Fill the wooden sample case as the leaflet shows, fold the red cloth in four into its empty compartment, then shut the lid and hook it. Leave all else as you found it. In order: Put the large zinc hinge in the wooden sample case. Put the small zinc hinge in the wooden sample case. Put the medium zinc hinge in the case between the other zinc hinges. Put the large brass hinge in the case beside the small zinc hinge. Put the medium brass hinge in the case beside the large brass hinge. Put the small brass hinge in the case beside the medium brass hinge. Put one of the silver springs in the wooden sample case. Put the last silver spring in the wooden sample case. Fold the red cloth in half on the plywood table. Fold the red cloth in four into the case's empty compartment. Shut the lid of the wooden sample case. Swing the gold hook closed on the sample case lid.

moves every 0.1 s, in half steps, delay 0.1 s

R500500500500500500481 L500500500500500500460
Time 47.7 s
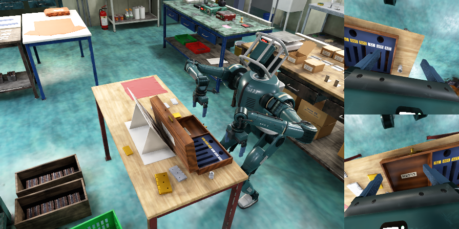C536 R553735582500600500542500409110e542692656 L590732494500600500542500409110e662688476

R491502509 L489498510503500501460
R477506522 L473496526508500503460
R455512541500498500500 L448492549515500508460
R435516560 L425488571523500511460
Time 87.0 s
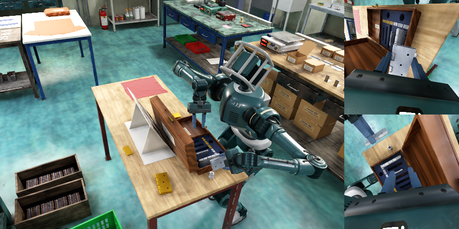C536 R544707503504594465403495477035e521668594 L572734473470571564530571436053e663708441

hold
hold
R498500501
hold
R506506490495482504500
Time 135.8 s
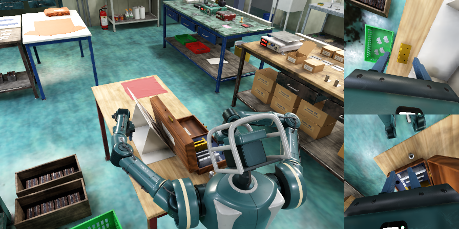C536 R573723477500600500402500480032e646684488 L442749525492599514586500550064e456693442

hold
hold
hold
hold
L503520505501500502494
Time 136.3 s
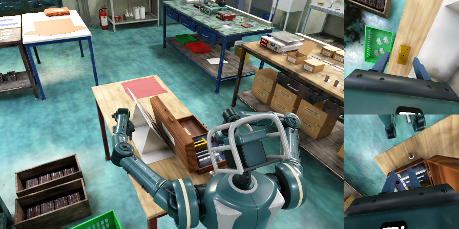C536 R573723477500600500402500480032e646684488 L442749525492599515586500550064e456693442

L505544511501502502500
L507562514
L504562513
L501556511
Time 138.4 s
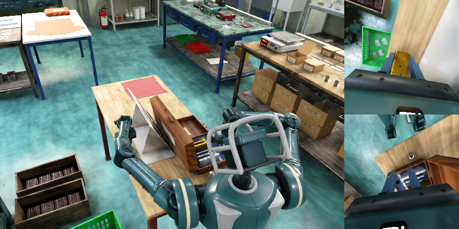C536 R573723477500600500402500480032e646684487 L443759527491598516586500550039e456698443

L522430430500478496500
L537450409501466493500e451462411
L544466397503458492500e452474403
L548470391503454492500e457488401
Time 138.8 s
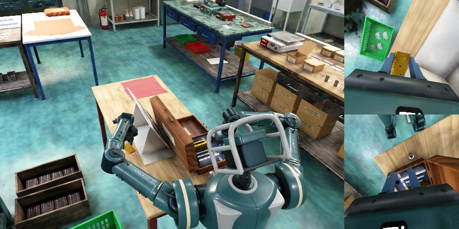C536 R573723477500600500402500480032e646684488 L450747509491598516573496568039e446690425

L549472388501450488500e464500406
L551472389500442482500e470512410
L551476394499432474500e477516415
L548478402495424467500
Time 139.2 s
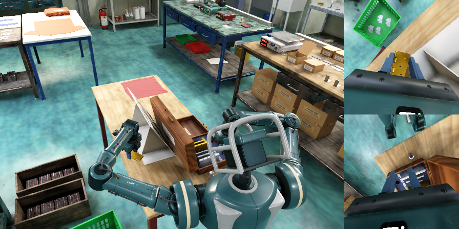C536 R573723476500600500402500480032e646684488 L460741485497599515537488592039e439692405

L545482417490422460500
L539486433485422459500
L535488443480424458500
L534488446477424460500
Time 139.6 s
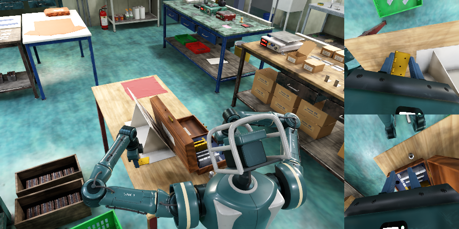C536 R573723477500600500402500480032e646684488 L469738470518598509479495598039e437698394

L534488446472424460500
L534488446468426460500
L532486447464428462500
L532486447460430462500
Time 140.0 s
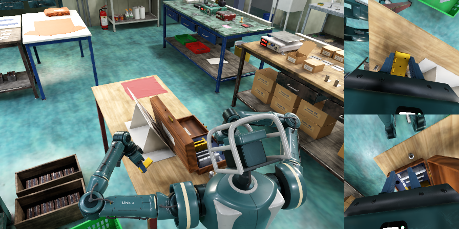C536 R573723477500600500402500480032e646684488 L476736459541591505434527570039e437704385

L532486447454434464500
L533486449450436464500
L530486450449442467500
L527486454450446470500e511536464
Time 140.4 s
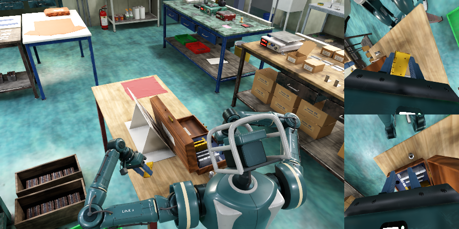C536 R573723477500600500402500480032e646684488 L483733447563578499423562518039e438711376

L521488466461460479500
L516492477473474484500
L507496488485488492500
hold
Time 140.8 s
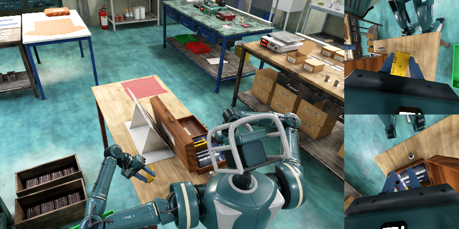C536 R573723476500600500402500480032e646684488 L486731442572570497431571487039e440715371

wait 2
L498500501500500500500
hold
L500500500 B500499501
B499497502
B498494504
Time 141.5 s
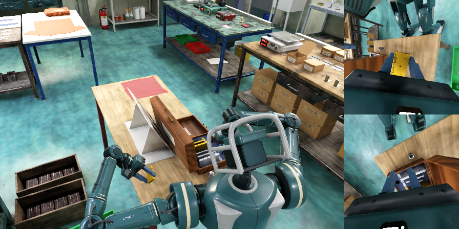C536 R573723477500600500402500479032e646684488 L486731442572570497431571487039e440715371

B497492506
B497490509
B496488510
B495485512
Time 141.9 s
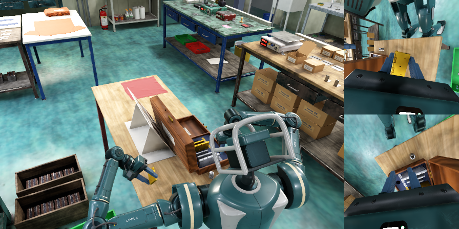C536 R575723476500600500403500477032e648684489 L489731439572570499431571486039e445715367

B495483514
B494480516
B493478517
B493477518
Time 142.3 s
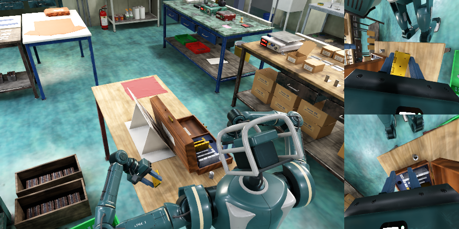C536 R579723475500600500404500473032e652684491 L495731435572569502432571483039e455715361

B493475520
B492473522
B491471523
B490469524
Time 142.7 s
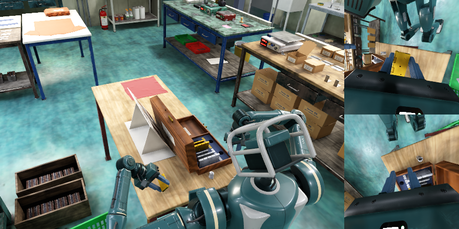C536 R586723475500600500406500467032e657684496 L504731429572570506433571479039e469715353

B490468526
B490467527
B490465528
B489464529
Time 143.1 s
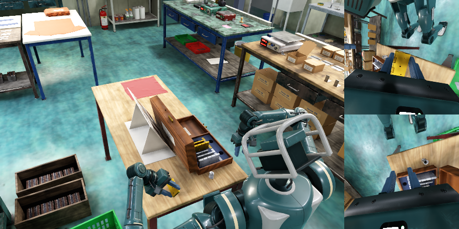C536 R594723474500600500408500460032e664684501 L516731423571570512435571473039e488715343

B489462530
B489461530
B489461531
B488460532
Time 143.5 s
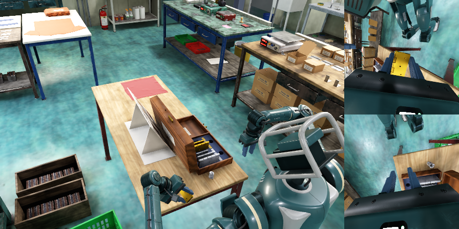C536 R604723475500600500412500452032e671684508 L530731417570570518437571468039e510715335

B488460533
B488459532
B488459533
B488459533
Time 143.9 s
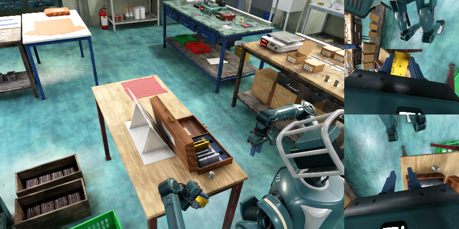C536 R614723477500600500417500444032e677684516 L546731411567570525441571462039e534715328

B488459533
B488459532
B488459533
B488460532
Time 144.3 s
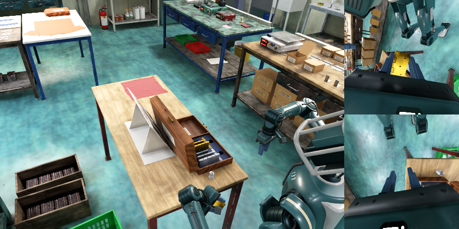C536 R624723479500600500423500436032e683684524 L563731407565570531445571456039e559715323

B488460532
B488461531
B489462531
B489463530
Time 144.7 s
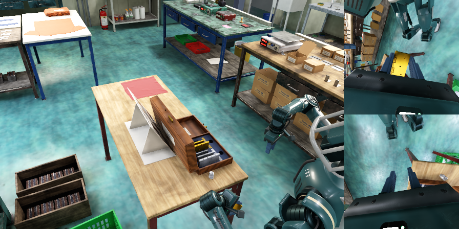C536 R633723482500600500430500429032e688684533 L580731405561570537449571451039e583715321

B489464529
B489465527
B490466527
B491467526
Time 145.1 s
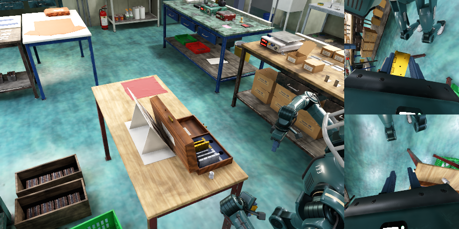C536 R641723486500600500436500423032e691684541 L595731405558570542454571447039e605715321

B491469525
B491471523
B492474521
B492475520
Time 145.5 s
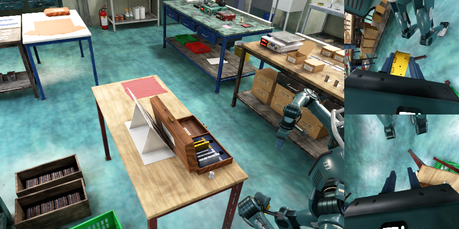C536 R648723490500600500442500419032e694684548 L607731405555570547458571444039e623715322

B493477518
B493479517
B494481516
B495483514
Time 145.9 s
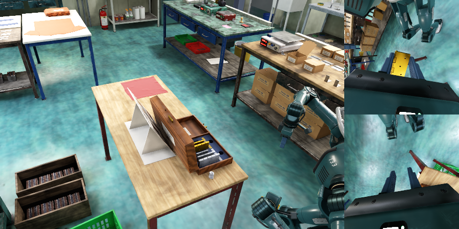C536 R652723493500600500446500416032e695684553 L616731406552570549461571441039e636715324

B496485511
B496487509
B496490508
B497493507
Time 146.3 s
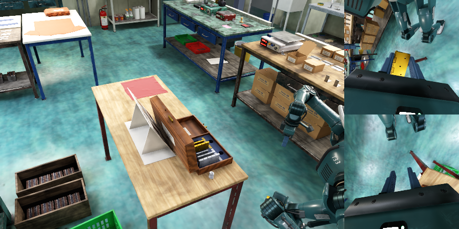C536 R655723495500600500449500414032e696684556 L622731407550570551463571440039e644715326

B499495505
B499497502
B500498501
B501498502
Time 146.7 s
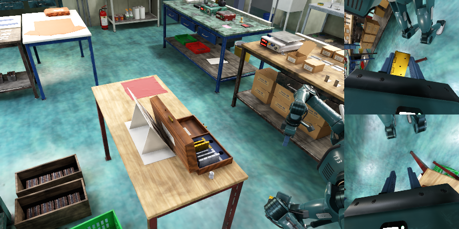C536 R656723496500600500450500413032e696684557 L624731407550570552464571440039e646715326

B503496505
B504493507
B506489510
B508487512
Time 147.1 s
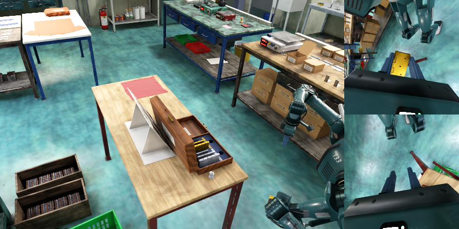C536 R655723497500600500452500412032e694684560 L625731408549570553464571439039e648715328

B509485515
B511483517
B512480520
B513478522
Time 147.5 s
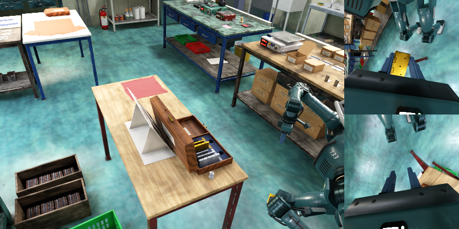C536 R652722502500600500456500410032e687684567 L626731412546570555467571438039e654715333

B515476524
B516474526
B518472528
B519470530
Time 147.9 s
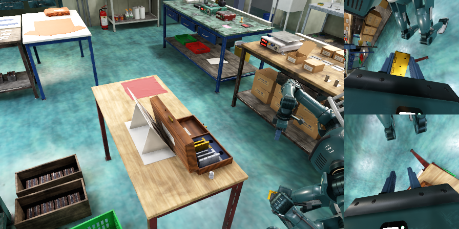C536 R647723509500600500463500407032e677684577 L628731418542570558472571435039e661715341

B520469532
B520467534
B521466534
B523464536
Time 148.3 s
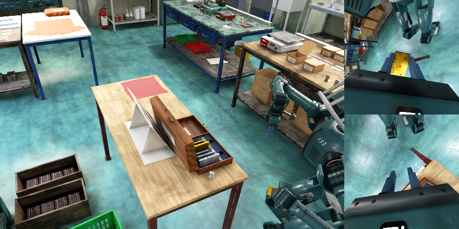C536 R640723518500600500472500404032e662684589 L629731425536570562479571433039e671715353

B524463537
B524462538
B524462539
B524462539
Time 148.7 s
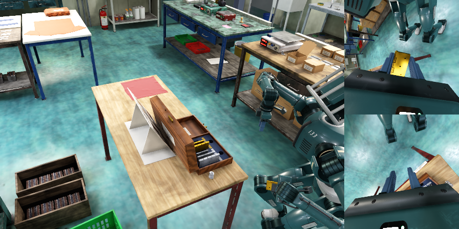C536 R630723528500600500483500402032e644684601 L630731434529570566486571431039e679715367

B525461540
B525460540
B526460540
B525461540
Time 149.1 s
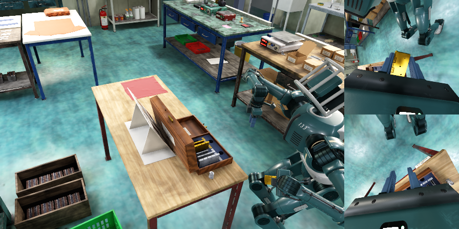C536 R619723537500600500495500400032e624684611 L630731444521570569495571430039e687715383

B525461540
B525461539
B525461539
B524462538
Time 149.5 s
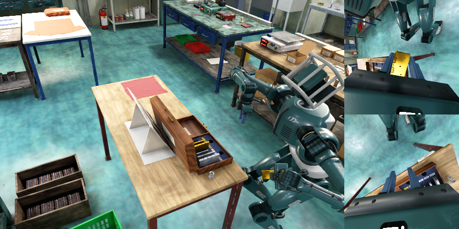C536 R606723544500600500507500400032e603684618 L629731453513570571503571430039e692715399

B523463537
B523464536
B522465536
B521467534
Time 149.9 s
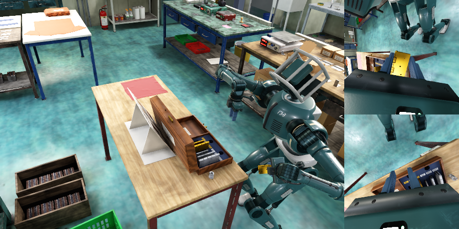C536 R594723550500600500517500402032e583684623 L626731462505570572511571430039e696715415

B520468532
B519470530
B518471529
B517473527
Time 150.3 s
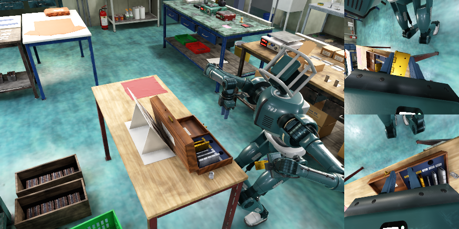C536 R583723553500600500527500404032e566684625 L624731469498570572517571432039e697715429

B515476525
B514478523
B512480520
B511481518
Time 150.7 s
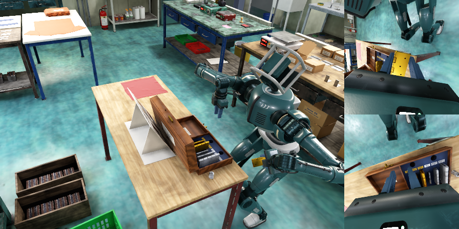C536 R575723555500600500534500406032e553684625 L621731473493570572522571433039e697715439

B510484516
B508487513
B506489510
B505492508
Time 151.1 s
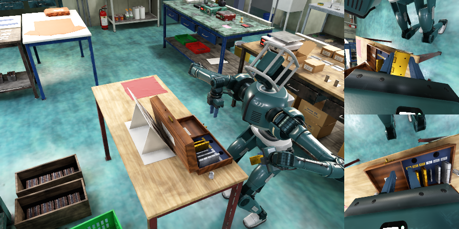C536 R570723556500600500538500407032e545684626 L619731477490570571525571434039e697715445

B504494506
hold
hold
hold
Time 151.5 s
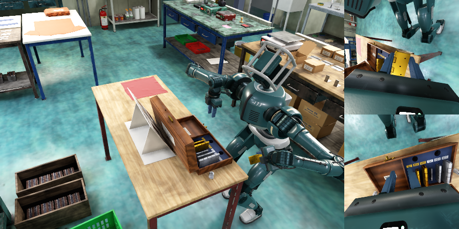C536 R568723556500600500539500408032e543684625 L619731478489570571526571435039e697715446

hold
hold
R497502479495500498500 L479500501
R494502454488500494500 L453500503
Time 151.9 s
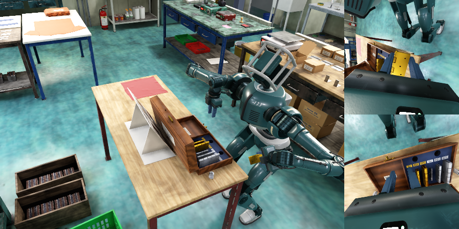C536 R568723555500600498539498408032e543685625 L618731478489570571526571435039e696714446

R490506423480498490500 L419502503500498500500
R487506398472498487500 L393502504500496500500
R484506383466500485500 L378504505500496500500
R484506377464500484500 L374504505500496500500
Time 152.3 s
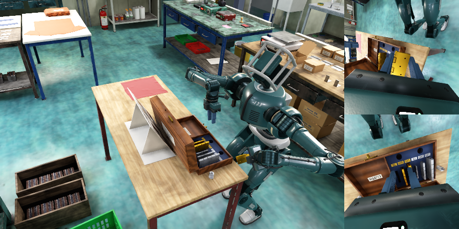C536 R566723538508598483539482410032e542688619 L600731479489570571527571435039e684704441

R482506374464498484500e498534450 L376502506500496500500e388442493
R482504374464498486500 L387502505500494500500e394460502
R483502375463500487500 L410500503e418484504
R484502377463500487500 L441500502
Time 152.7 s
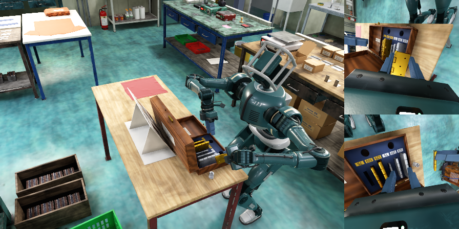C536 R561725508521588457536452420032e542697604 L573732480488570571530570436039e656692439

R485502381464500486500 L470498501
R485502390467500487500
R488500415473500491500
R491500444481500493500
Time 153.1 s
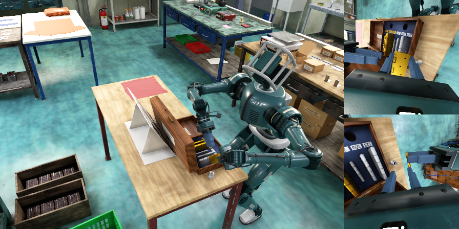C536 R559725486529574439531433433032e545706592 L570732480487570570530571436039e652692439

R495498471
L500500500
hold
hold
